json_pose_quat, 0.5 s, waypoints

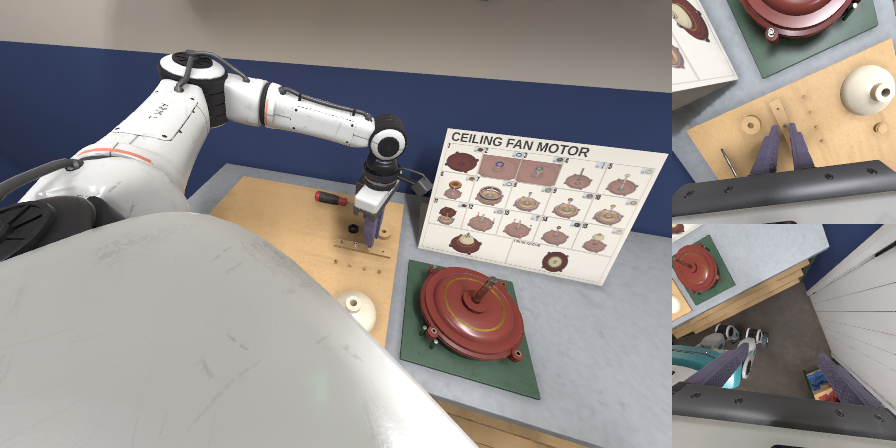R 272 -379 430, 0 0 -100, 0 -100 0, 128. L 450 308 64, 0 0 -100, -95 -31 0, 19. Base. Head 49 46. Camera 123 61 523, 45 53 -72, 76 -65 0
{"right": {"position": [0.272, -0.379, 0.430], "rotation": [0.000, 1.000, 0.000, 0.000], "gripper": 0.128}, "left": {"position": [0.450, 0.308, 0.064], "rotation": [0.001, -0.810, 0.586, -0.001], "gripper": 0.019}, "base": [0.000, 0.000, 0.000], "head": [0.860, 0.801]}

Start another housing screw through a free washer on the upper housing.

{"left": {"position": [0.447, 0.307, 0.039]}, "head": [0.858, 0.801]}
